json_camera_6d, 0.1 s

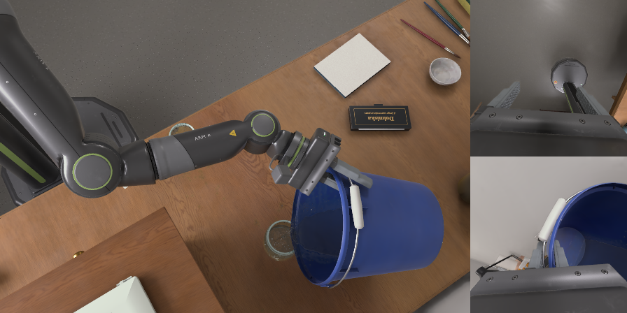R 226 55 790, 88 47 -1, -40 77 50, 17. L -513 -762 937, -1 37 93, 53 79 -31, 110. Camera 1053, 1 -37 -93
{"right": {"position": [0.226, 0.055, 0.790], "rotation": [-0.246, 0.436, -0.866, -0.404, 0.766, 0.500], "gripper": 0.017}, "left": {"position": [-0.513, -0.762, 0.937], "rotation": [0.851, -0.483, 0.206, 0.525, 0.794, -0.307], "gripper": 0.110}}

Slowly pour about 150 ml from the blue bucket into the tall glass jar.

{"right": {"position": [0.225, 0.053, 0.788], "rotation": [-0.253, 0.430, -0.867, -0.395, 0.772, 0.498], "gripper": 0.000}, "left": {"position": [-0.514, -0.762, 0.937], "rotation": [0.851, -0.484, 0.204, 0.525, 0.793, -0.309], "gripper": 0.110}}
